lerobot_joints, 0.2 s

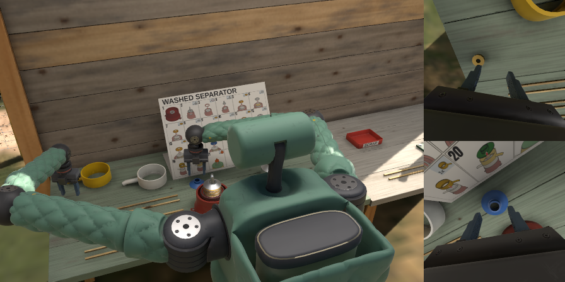R joints 86 25 -97 95 -95 81 -92, 785 19 72, 0 0 -100, -30 -95 0, 58. L joints 100 62 -116 82 97 -73 -4, 833 590 73, 0 0 -100, -38 -92 0, 56. Torso joints 630. Base. Camera -657 407 1199, 80 -26 -54, -32 -95 -2
{"right_j1.pos": 86.2, "right_j2.pos": 25.2, "right_j3.pos": -96.9, "right_j4.pos": 95.3, "right_j5.pos": -94.9, "right_j6.pos": 81.2, "right_j7.pos": -91.7, "right_grip.pos": 52, "left_j1.pos": 99.7, "left_j2.pos": 61.6, "left_j3.pos": -116.1, "left_j4.pos": 82.1, "left_j5.pos": 97.0, "left_j6.pos": -72.6, "left_j7.pos": -4.1, "left_grip.pos": 51, "t1.pos": 629.9, "forward.pos": 0.0, "left.pos": 0.0, "turn_left.pos": 0.0}

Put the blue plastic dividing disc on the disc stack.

{"right_j1.pos": 86.2, "right_j2.pos": 25.2, "right_j3.pos": -96.9, "right_j4.pos": 95.3, "right_j5.pos": -94.9, "right_j6.pos": 81.2, "right_j7.pos": -91.7, "right_grip.pos": 52, "left_j1.pos": 97.9, "left_j2.pos": 61.1, "left_j3.pos": -115.2, "left_j4.pos": 77.5, "left_j5.pos": 97.4, "left_j6.pos": -72.3, "left_j7.pos": -8.0, "left_grip.pos": 51, "t1.pos": 630.1, "forward.pos": 0.0, "left.pos": 0.0, "turn_left.pos": 0.0}
